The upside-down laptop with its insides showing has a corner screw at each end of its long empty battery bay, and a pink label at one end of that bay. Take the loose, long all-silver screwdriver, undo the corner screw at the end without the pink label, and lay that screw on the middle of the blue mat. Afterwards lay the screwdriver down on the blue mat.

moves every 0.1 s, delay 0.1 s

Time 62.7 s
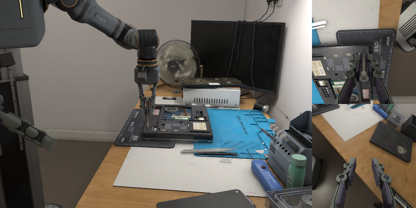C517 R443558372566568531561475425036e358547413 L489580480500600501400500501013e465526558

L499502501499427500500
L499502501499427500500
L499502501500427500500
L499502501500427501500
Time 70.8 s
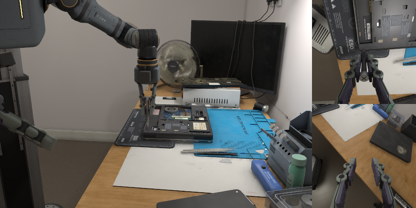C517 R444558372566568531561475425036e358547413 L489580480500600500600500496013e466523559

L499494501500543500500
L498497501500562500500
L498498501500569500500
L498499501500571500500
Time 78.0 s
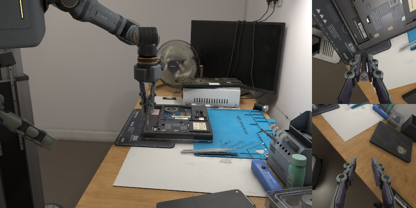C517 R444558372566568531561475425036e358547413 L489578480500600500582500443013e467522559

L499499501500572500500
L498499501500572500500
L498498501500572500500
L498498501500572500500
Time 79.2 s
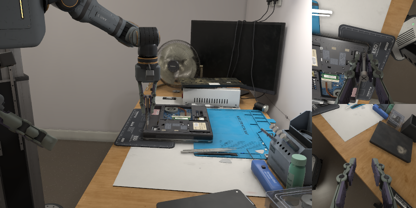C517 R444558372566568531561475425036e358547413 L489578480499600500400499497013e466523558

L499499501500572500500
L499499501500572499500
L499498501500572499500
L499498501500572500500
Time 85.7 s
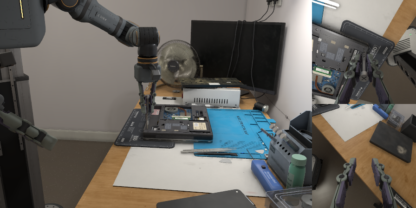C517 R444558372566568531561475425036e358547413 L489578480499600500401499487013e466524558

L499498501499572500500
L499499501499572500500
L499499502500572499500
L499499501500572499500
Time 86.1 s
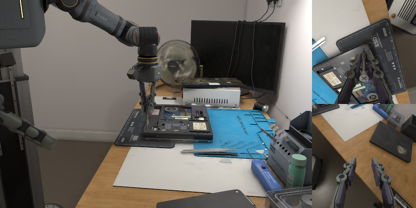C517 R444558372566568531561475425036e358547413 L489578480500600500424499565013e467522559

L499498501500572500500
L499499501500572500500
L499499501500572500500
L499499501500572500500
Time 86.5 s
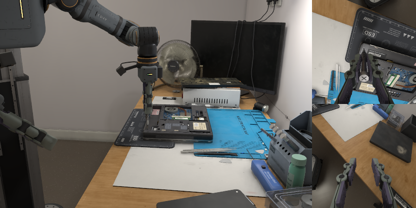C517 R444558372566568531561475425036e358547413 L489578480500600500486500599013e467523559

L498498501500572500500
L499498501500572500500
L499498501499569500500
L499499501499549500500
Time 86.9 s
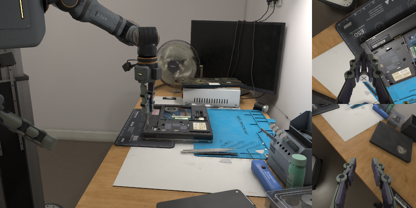C517 R444558372566568531561475425036e358547413 L489578481500600500572500569013e467522559

L499499501500527500500
hold
hold
hold
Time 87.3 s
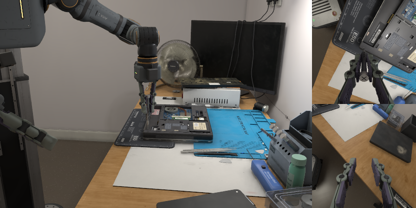C517 R444558372566568531561475425036e358547413 L489578481500600500591500542013e467522559

L498498501
L498500501
L498505501
L498507501500487500500
L498505501500465500500
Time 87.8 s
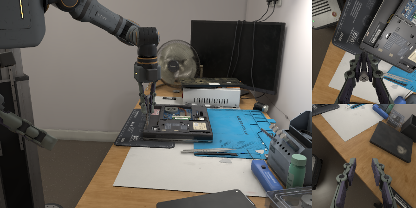C517 R444558372566568531561475425036e358547413 L489579481500600500591500542013e466524559

L499502501500444500500
L499502501499433500500
L499502501499429500500
L499502501500428500500
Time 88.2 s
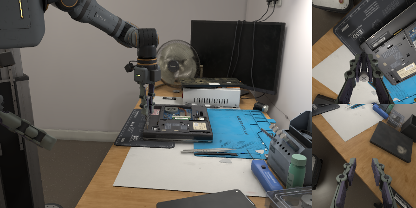C517 R443558372566568531561475425036e358547413 L489579481500600500550500586013e466524559

L499503501500427500500
L499503501500427500500
L499503501500427500500
L499503501500427500500
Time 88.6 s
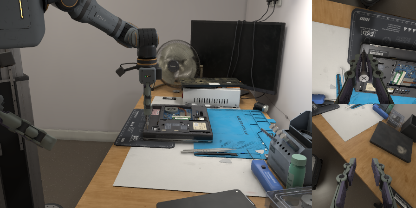C517 R443558372566568531561475425036e358547413 L489579480501600500480500598013e465525558

L499503501499427501500
L499503502499427501500
L499503502499427501500
L498503501500427501500
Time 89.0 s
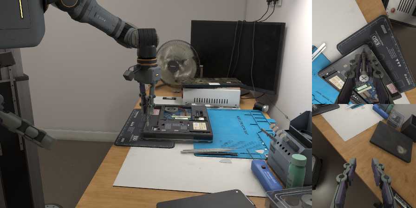C517 R443558372566568531561475425036e358547413 L489579480500600500409500542013e466524559

L498503501500427501500
L498503501500427501500
L498503501500427501500
L498503501500427501500
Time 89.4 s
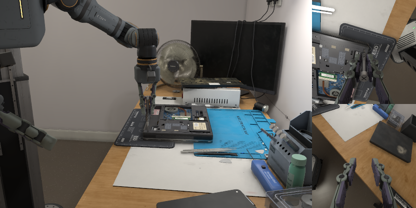C517 R443558372566568531561475425036e358547413 L489579480501600500408501460013e466525558

L498503501500427501500
L499503501499427501500
L499503501499427501500
L499503501499427501500
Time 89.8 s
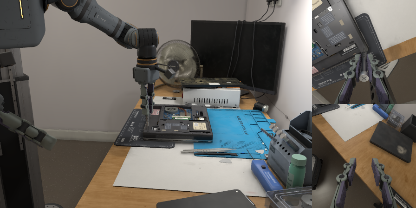C517 R443558372566568531561475425036e358547413 L489579480501600501458501409013e465525558

L498503501499427501500
L498503501499427501500
L498503501500427501500
L499503500500427501500
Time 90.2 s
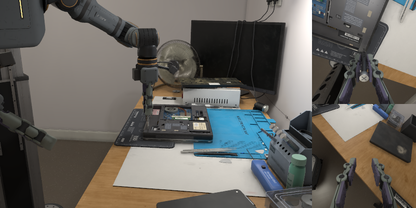C517 R443558372566568531561475425036e358547413 L489579481500600500540500408013e466524559

L499503500500427501500
L498503501499427500500
L498501501499440500500
L498496501499462500500
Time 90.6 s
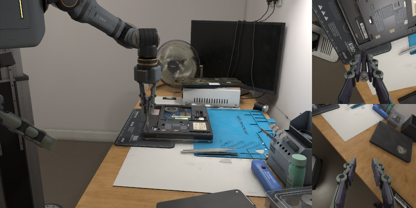C517 R443558372566568531561475425036e358547413 L489579480500600501595500468013e466525558

L499494501500495500500
L499494501500529500500
L498496501500554500500
L498497501500567500500
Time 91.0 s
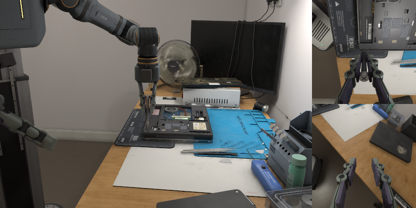C517 R444558372566568531561475425036e358547413 L489578480500600500598500479013e467521559

L499498501500570500500
L499499501500571500500
L499499501500572500500
L499499501500572500500
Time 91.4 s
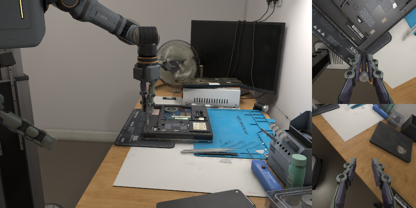C517 R444558372566568531561475425036e358547413 L489578480500600500553500415013e467522559

L498498501500572500500
L498498501500572500500
L498498501500572500500
L499499501500572500500
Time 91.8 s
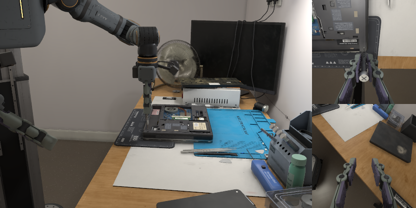C517 R444558372566568531561475425036e358547413 L489578480500600500472500404013e467522559

L499499501500572500500
L499499501500572500500
L498499501500573500500
L498498501499573500500
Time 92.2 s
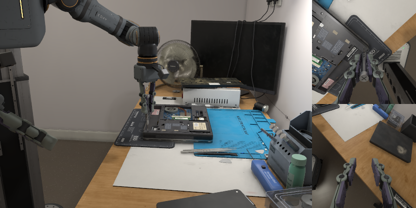C517 R444558372566568531561475425036e358547413 L489578480500600501410500456013e467523558

L499498501499572500500
L499498501500572500500
L499499501500572499500
L499499501500572499500
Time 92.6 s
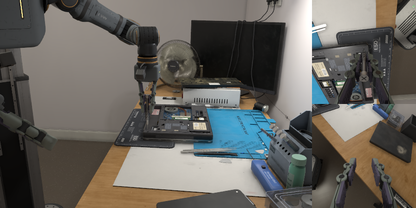C517 R444558372566568531561475425036e358547413 L489578481500600500407499538013e467522559

L499499501500572500500
L499499501500572500500
L499499501500560500500
L498498501500538500500
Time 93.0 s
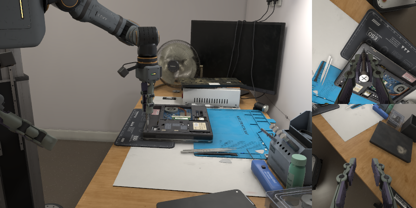C517 R444558372566568531561475425036e358547413 L489578481500600500466500594013e467522559

L498498501
hold
hold
hold
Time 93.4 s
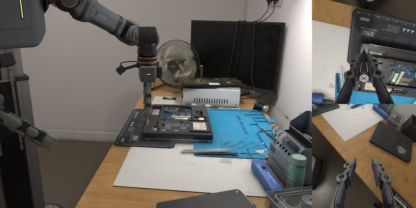C517 R444558372566568531561475425036e358547413 L489578481500600500488500599013e467522559

L499503501
L499507501500496500500
L499506501500476500500
L499503501500454499500
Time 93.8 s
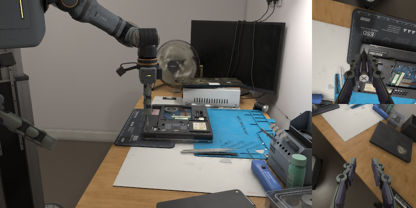C517 R443558372566568531561475425036e358547413 L489579481500600500482500598013e466524558

L499503501500437499500
L499503501500430500500
L499503501500428500500
L499503501500427500500
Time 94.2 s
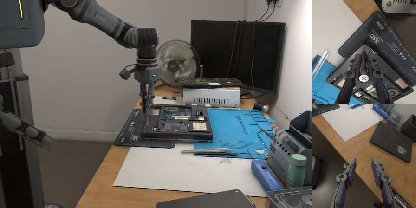C517 R443558372566568531561475425036e358547413 L489579480500600500426500567013e465525558

L499503501500427500500
L499503502500427500500
L499503502499427500500
L499503502499427500500
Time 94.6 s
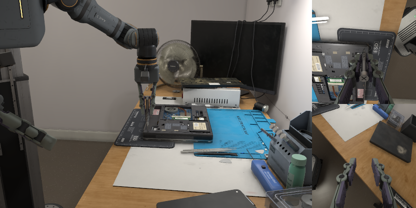C517 R443558372566568531561475425036e358547413 L489579480501600500402501480013e465525558

L499503502500427501500
L499503501500427501500
L499503501500427501500
L499503502500427501500
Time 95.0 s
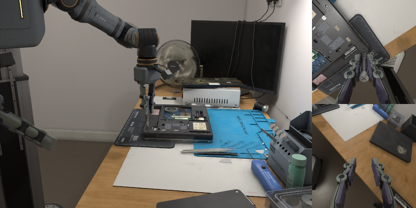C517 R443558372566568531561475425036e358547413 L489579480500600500449501414013e465525558

L498503502499427501500
L498503502499427501500
L498503501500428501500
L498503501500428501500
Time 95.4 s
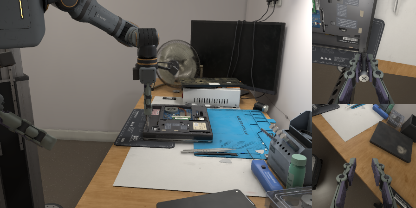C517 R443558372566568531561475425036e358547413 L489579480501600500530500405013e466524559

L498503501500427501500
L499503501500427500500
L499503501499427500500
L499503501499431500500
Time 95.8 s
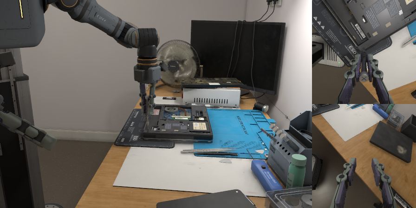C517 R443558372566568531561475425036e358547413 L489579480501600500591500458013e465525558

L498503501499450501500
hold
L498503501
hold
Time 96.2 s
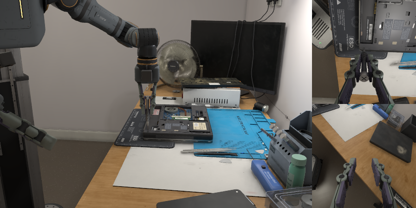C517 R443558372566568531561475425036e358547413 L489579480500600500600500500013e466524558

L498503501500499500500
hold
hold
L499503501
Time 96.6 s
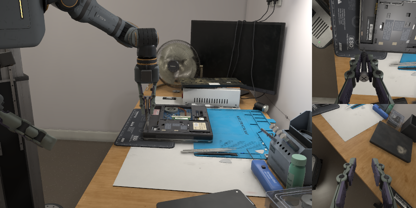C517 R443558372566568531561475425036e358547413 L489579480501600500600499501013e466524558

hold
L499502501
L499500501
L498496500499500501500
L497490498
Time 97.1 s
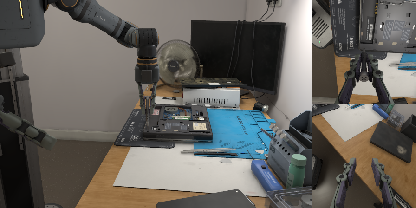C517 R444558372566568531561475425036e358547413 L489579480500600500600500501013e466524559

L495484492497503500500
L492480483495506500500
L488481472492510500500
L484484461489513501500
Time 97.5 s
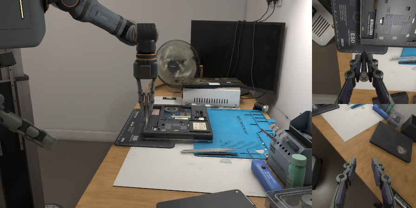C517 R444558372566568531561475425036e358547413 L487574475500600495600500495013e467525557

L481488452487516501500
L479490447486518501500
L479492444485519501500
L479492443485519501500
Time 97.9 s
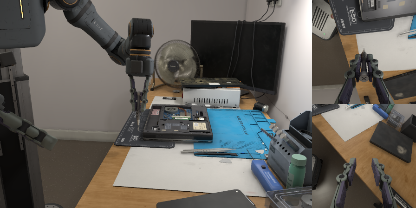C517 R444558372566568531561475425036e358547413 L482571461496598482598500478013e460540546

L479492442484519501500
L480493441484519501500
L480493441484518501500
L481494441484518501500
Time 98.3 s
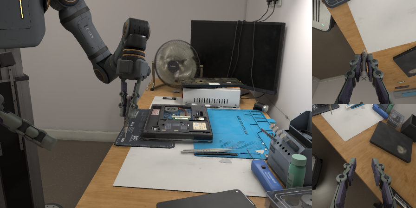C517 R444558372566568531561475425036e358547414 L475568439488593465589495455013e446556520

L482494440484519501500
L482494440484519501500
L483495439484519501500
L483495439484518501500
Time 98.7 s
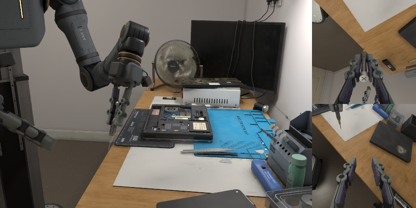C517 R443558371566568531561475425036e358547414 L469567418477585453577487438013e439557502

L484495438484518501500
R500500501 L484495438484518501500
R503503502 L485496441484517501500
R507507504 L487497447486516501500
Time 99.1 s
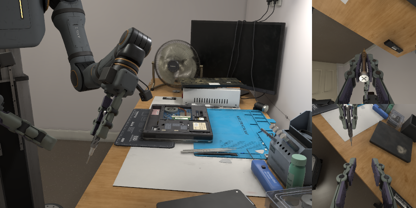C517 R444559372566568531561475425036e358547414 L464566397464576445563476426013e436553487

R513512507 L490497457488513501500
R518518510499500500500 L493498469491509501500
R521521512 L496498481494505500500
R522522512
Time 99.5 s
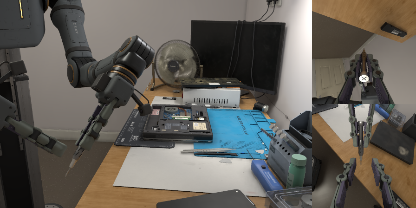C517 R448563373566568531561475425036e360547416 L461565385456569443553468421013e437549480

R519518510 L500499498
R514514508
R508508505
hold
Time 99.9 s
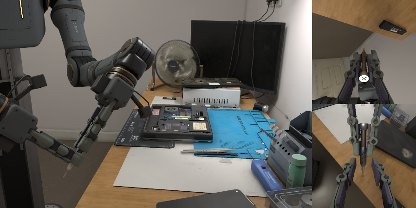C517 R455570377566568531561475425036e365547419 L461565383456568442552467421013e438548479

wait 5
R500499501 L500499501
hold
L500499501
hold
hold
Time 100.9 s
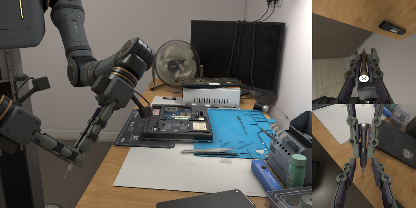C517 R455570377566568531561475425036e365547420 L461565383456569442552467422013e438548479

R499499501500500500464
hold
hold
hold
hold
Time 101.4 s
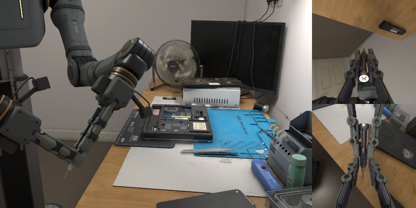C517 R455570377566568531561475425014e365547420 L461565383456568442552467422013e438548479

hold
hold
hold
L499499501500500501517
hold
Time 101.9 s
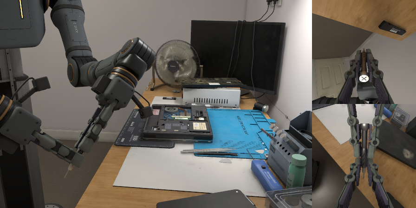C517 R455571377566569531561475425013e365547420 L461565383456568442552467422013e438548479

hold
L500499501
hold
hold
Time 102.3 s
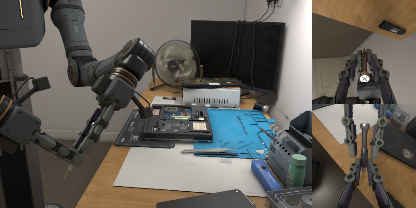C517 R455570377566569531561475425013e365547420 L461565383456568442553467422030e438548479

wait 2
L502495504
L505489509
L511480517
L516474525500501499500
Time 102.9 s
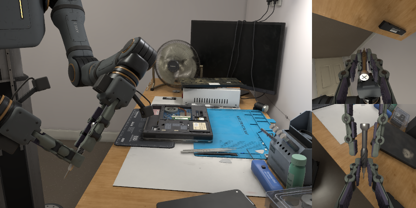C517 R455571377566568531561475425013e365547420 L462563385456568442553467422030e440548480

L520472532500503498500
L521474537500506496500
L519483540501510494500
L515494541501514492500
